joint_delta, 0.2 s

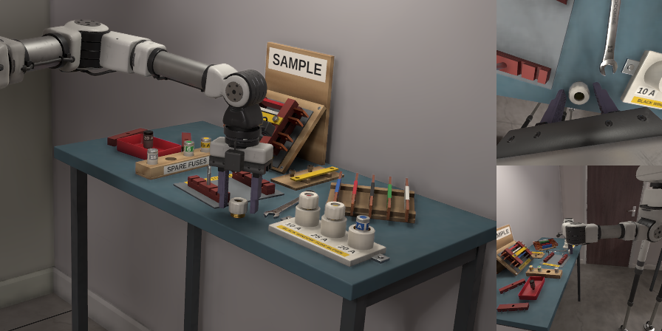R joints -5 91 96 101 90 84 -102, 596 -365 25, 0 -1 -100, 9 -100 1, 52. Torso joints 652. Camera -738 -1014 573, 86 41 -30, 44 -89 5

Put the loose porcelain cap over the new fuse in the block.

R500500500500500500500460
